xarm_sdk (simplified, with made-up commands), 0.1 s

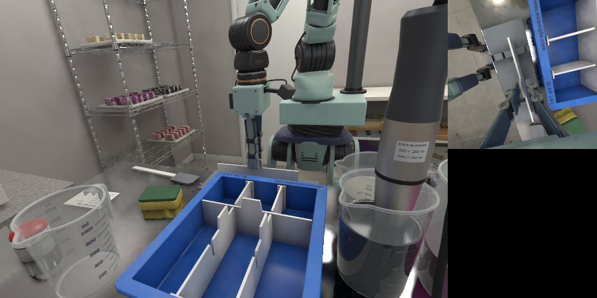R 425 -99 91, -1 -1 -100, 100 1 -1, 15. Base. Camera 931 62 334, -84 -40 -37, -40 91 -9
arm.set_servo_cartesian([425.1, -98.8, 91.3, -179.4, 0.4, 90.6])
arm.set_gripper_position(92)
base.move(0.0, 0.0, 0.0)

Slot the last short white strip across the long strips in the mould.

arm.set_servo_cartesian([425.2, -98.7, 91.4, -179.4, 0.4, 90.6])
arm.set_gripper_position(0)
base.move(-0.1, 0.1, 0.0)
